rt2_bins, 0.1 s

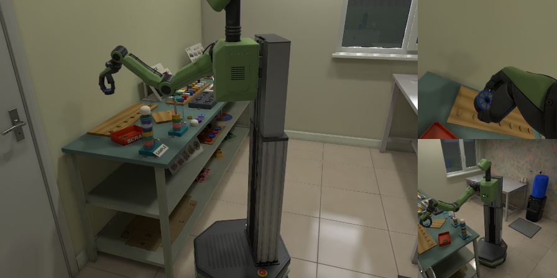R 656 -387 261, -1 0 -100, 79 -61 0, 42, tips 15 17 125, 24 74 126, 6 74 126, -10 43 56. Base. Camera 282 1356 741, -8 -91 -42, -99 10 -2

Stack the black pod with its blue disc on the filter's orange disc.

0 128 128 128 128 128 128 184 128 128 128 128 128 128 128 128 128 128 128 128 106 128 129
